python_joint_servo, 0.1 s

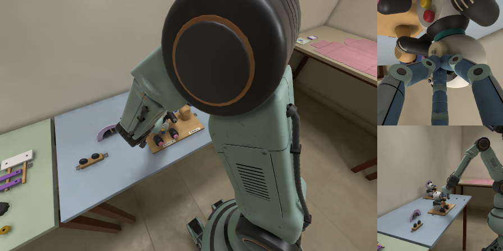R joints -27 15 125 -86 44 90, 479 69 169, 60 -42 -68, 80 29 53, 0, tips 0 -7 148, 7 3 148, -7 4 148. Torso joints 273. Base. Head -31 52. Camera 37 171 675, 53 -32 -79, -51 -86 0
arm.servo_j([-0.473, 0.265, 2.182, -1.500, 0.767, 1.569])
arm.gripper.move(0.000)
arm.move_thumb(0.000, -0.007, 0.148)
arm.move_index(0.007, 0.003, 0.148)
arm.move_middle(-0.007, 0.004, 0.148)
torso.move(0.273)
base.move(0.000, 0.000, 0.000)
head.move(-0.540, 0.908)

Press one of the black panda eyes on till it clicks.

arm.servo_j([-0.463, 0.278, 2.160, -1.497, 0.761, 1.554])
arm.move_thumb(0.000, -0.002, 0.146)
arm.move_index(0.001, 0.000, 0.144)
arm.move_middle(-0.003, 0.001, 0.145)
head.move(-0.539, 0.908)
